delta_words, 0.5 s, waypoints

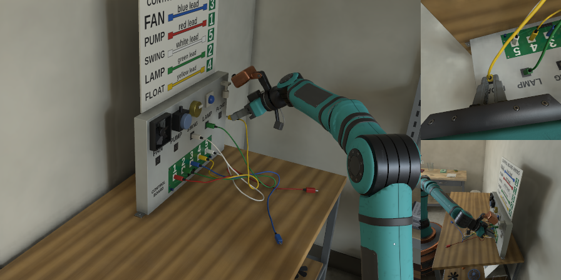R 111 616 1483, -73 57 38, -46 0 -89, 12. Base. Camera 778, 2 43 90, 100 -4 0

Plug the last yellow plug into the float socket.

R left 12 down 2 away 8 tipleft 1 close 12 B501500500
